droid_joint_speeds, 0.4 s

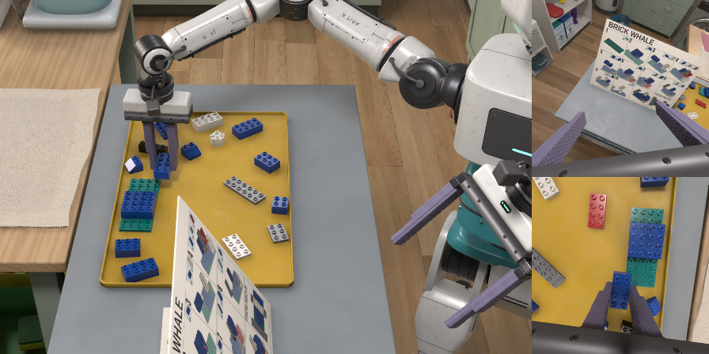R joints 28 111 -54 72 -63 74 -60, 237 -720 61, -1 1 -100, 39 -92 -1, 31. L joints 108 21 -75 86 96 -73 43, 540 -53 323, 38 -52 -76, -51 -81 30, 128. Torso joints 341. Base. Camera 1401 172 1185, -68 -38 -62, -49 87 1

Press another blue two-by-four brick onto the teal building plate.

[0.03, -0.57, 0.70, -0.59, -0.69, 0.51, -0.20, 1.00, 0.00, 0.00, 0.00, 0.01, 0.00, 0.00, 0.00, 0.00, 0.003, 0.000, 0.000, 0.000]
